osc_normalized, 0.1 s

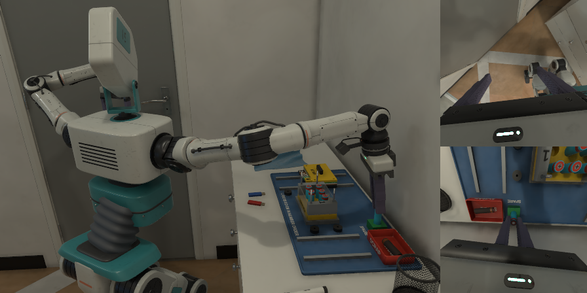R 205 -784 83, 7 -14 -99, 91 42 0, 17. L 334 338 157, 0 0 -100, 0 -100 0, 128. Base. Camera -716 -867 610, 79 50 -37, 52 -85 -6

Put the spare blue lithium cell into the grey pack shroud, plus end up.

[-0.001, -0.002, 0.060, 0.001, 0.000, -0.048, 0.81, 0.000, 0.000, 0.000, 0.000, 0.000, 0.000, -1.00, 0.000, 0.000, 0.000]
